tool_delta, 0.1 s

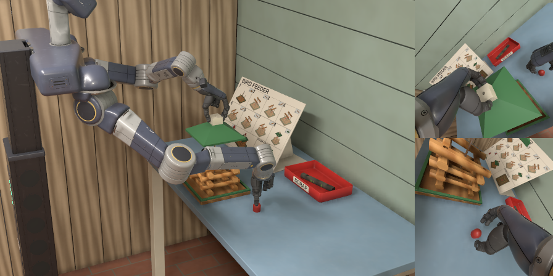R 180 967 1702, 0 100 0, 11 0 99, 47, tips 15 16 124, 23 77 125, 7 78 125, -10 40 66, -22 39 60. L 37 737 1869, 1 100 2, -91 1 -41, 35, tips 15 -21 124, 24 -71 125, 6 -71 125, -10 -42 56, -22 -42 51. Base. Camera 1021, 0 40 92, 100 -1 0

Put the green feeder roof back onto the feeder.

R500500500500500500499t500500500i500500500m500500500r500500500l501500499 L501500507500500500485t502478494i499511497m500511497r500500500l500500500 B500500500
